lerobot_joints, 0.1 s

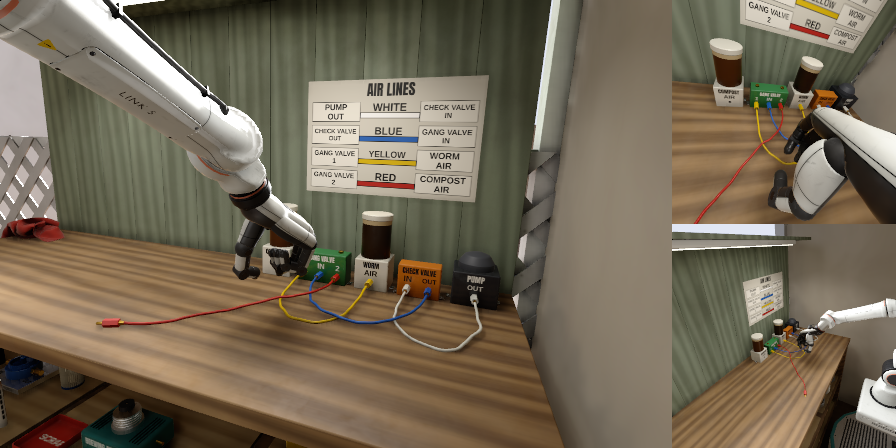R joints -1 -9 122 -20 37 36, 585 27 90, 10 28 -95, 85 -52 -7, 18, tips 24 39 155, 24 94 157, 9 62 105, -14 57 93, -30 55 84. Torso joints 376. Base. Camera 6 -312 329, 93 32 -19, 34 -94 4
{"j1.pos": -0.8, "j2.pos": -9.4, "j3.pos": 121.7, "j4.pos": -19.7, "j5.pos": 36.8, "j6.pos": 35.9, "grip.pos": 13, "thumb_x.pos": 24.3, "thumb_y.pos": 38.5, "thumb_z.pos": 154.7, "index_x.pos": 24.2, "index_y.pos": 94.3, "index_z.pos": 156.7, "middle_x.pos": 9.1, "middle_y.pos": 61.8, "middle_z.pos": 105.5, "ring_x.pos": -13.8, "ring_y.pos": 57.0, "ring_z.pos": 93.5, "little_x.pos": -29.9, "little_y.pos": 55.3, "little_z.pos": 84.4, "t1.pos": 376.4, "forward.pos": 0.0, "left.pos": 0.0, "turn_left.pos": 0.0}

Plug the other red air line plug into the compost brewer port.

{"j1.pos": 1.5, "j2.pos": -12.8, "j3.pos": 124.9, "j4.pos": -5.7, "j5.pos": 35.0, "j6.pos": 15.9, "grip.pos": 13, "thumb_x.pos": 24.4, "thumb_y.pos": 38.6, "thumb_z.pos": 154.7, "index_x.pos": 24.2, "index_y.pos": 94.3, "index_z.pos": 156.6, "middle_x.pos": 9.0, "middle_y.pos": 61.7, "middle_z.pos": 104.8, "ring_x.pos": -13.8, "ring_y.pos": 57.0, "ring_z.pos": 93.4, "little_x.pos": -30.2, "little_y.pos": 55.6, "little_z.pos": 83.6, "t1.pos": 376.4, "forward.pos": 0.0, "left.pos": 0.0, "turn_left.pos": 0.0}
